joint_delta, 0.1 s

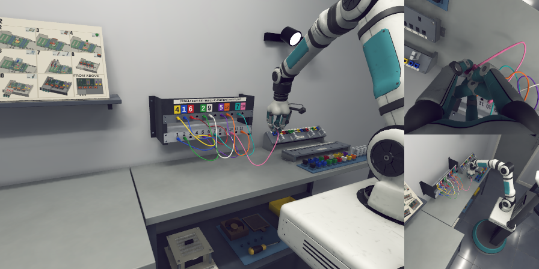R joints 17 23 97 -8 47 -72, 624 -205 1067, 18 -17 -97, 51 86 -6, 6, tips 0 -9 149, -14 4 114, 4 8 146, -8 12 148, 21 7 89. Torso joints 703. Base. Camera -106 509 1308, 88 -40 -27, -41 -91 2

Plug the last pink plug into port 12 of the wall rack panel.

R489500481520493383494t500520487i496502493m493487491r508487492l500499504 B500500500
